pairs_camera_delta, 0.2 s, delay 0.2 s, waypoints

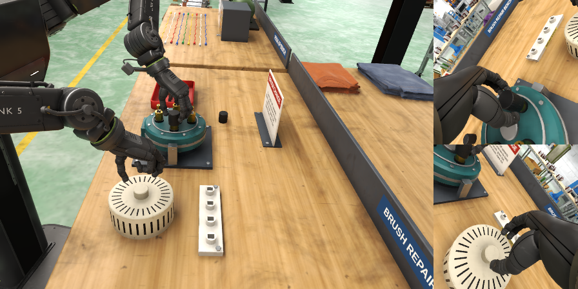R -161 61 667, -7 82 56, 91 -18 38, 46, tips 12 10 104, 20 68 105, 6 69 105, -9 33 56, -18 32 50. L -115 -80 858, -8 82 57, -92 -29 28, 35, tips 12 -16 104, 20 -63 106, 5 -63 105, -8 -34 54, -18 -33 47. Base. Camera 1435, 7 -82 -56

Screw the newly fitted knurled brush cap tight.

R: position x=+0 y=+0 z=-1 rotation rx=+0.9 ry=-0.1 rz=-0.3 thumb thumb_x=+0 thumb_y=+0 thumb_z=+0 index index_x=+0 index_y=+0 index_z=+0 middle middle_x=+0 middle_y=+0 middle_z=+0 ring ring_x=+0 ring_y=+0 ring_z=+0 little little_x=+0 little_y=+0 little_z=+0 | L: position x=+0 y=-1 z=-3 rotation rx=+4.4 ry=-49.3 rz=-34.5 grip=+1 thumb thumb_x=-1 thumb_y=+0 thumb_z=+0 index index_x=+0 index_y=+0 index_z=+0 middle middle_x=+0 middle_y=+1 middle_z=+0 ring ring_x=+0 ring_y=+0 ring_z=+1 little little_x=+1 little_y=+0 little_z=+2 | base forward=+0 left=+0 turn_left=+0.0
